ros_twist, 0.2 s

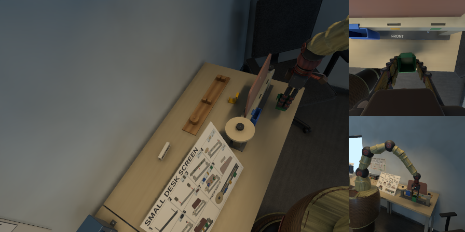R 350 -486 112, 12 7 -99, 7 -100 -6, 49. Base. Camera 327 231 929, 43 -42 -80, -83 -53 -18

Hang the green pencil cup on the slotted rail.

twist: {linear: {x: 0.083, y: -0.164, z: 0.042}, angular: {x: 0.23, y: 0.04, z: -0.12}}
gripper: {position: 0.038}
cmd_vel: {linear: {x: 0.000, y: 0.000}, angular: {z: 0.00}}
